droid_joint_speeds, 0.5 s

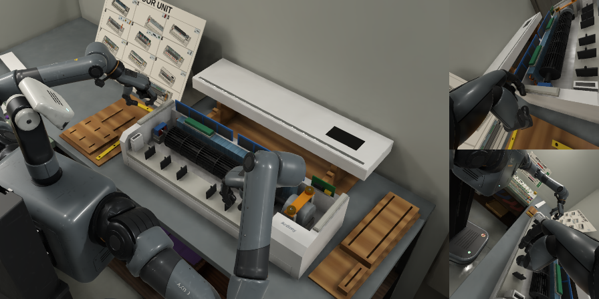R joints -24 69 58 130 134 -102 -46, 308 -343 226, 2 7 -100, 11 99 8, 15, tips 16 31 123, 25 63 125, 6 62 124, -13 40 67. L joints 51 76 -41 116 95 -57 -4, 571 169 153, 2 -7 -100, -60 80 -7, 11, tips 18 -26 107, 26 -65 109, 6 -43 75, -13 -40 67. Torso joints 557. Base. Camera -378 -718 1165, 62 37 -69, 51 -86 0

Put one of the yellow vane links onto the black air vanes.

[0.00, 0.00, 0.00, 0.00, 0.00, 0.00, 0.00, 0.84, 0.000, 0.000, 0.000, 0.000, 0.000, 0.000, 0.000, 0.000, 0.000, 0.000, 0.000, 0.000, -0.02, -0.05, -0.12, -0.24, -0.42, 0.10, 0.58, 0.87, 0.000, 0.000, 0.000, 0.000, 0.000, 0.000, 0.000, 0.000, 0.000, 0.000, 0.000, 0.000, 0.000, 0.000, 0.000, 0.000]
